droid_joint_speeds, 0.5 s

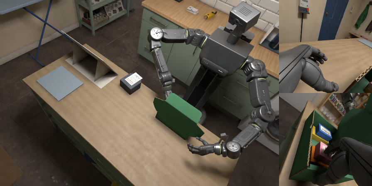R joints 94 49 -119 111 82 -18 -4, 488 -91 906, 12 12 -99, 40 90 16, 59, tips 13 4 105, 18 75 105, 4 75 105, -11 75 102, -23 77 91. L joints 72 39 -79 54 141 -50 -10, 654 165 981, -23 -80 -56, -96 28 0, 58, tips 13 -4 105, 18 -75 105, 4 -75 106, -11 -76 102, -23 -74 92. Torso joints 731. Base. Camera 1200 66 1918, -51 -30 -81, -63 77 12

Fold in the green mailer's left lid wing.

[0.00, 0.00, 0.00, 0.00, 0.00, 0.00, 0.00, 0.29, 0.000, 0.000, 0.000, 0.000, 0.000, 0.000, 0.000, 0.000, 0.000, 0.000, 0.000, 0.000, 0.000, 0.000, 0.000, -0.12, 0.30, 0.02, 0.60, -0.06, 0.30, 0.07, 0.28, 0.000, 0.000, 0.000, 0.000, 0.000, 0.000, 0.000, 0.000, 0.000, 0.000, 0.000, 0.000, 0.000, 0.000, 0.000, 0.000, 0.000, 0.000, 0.000]
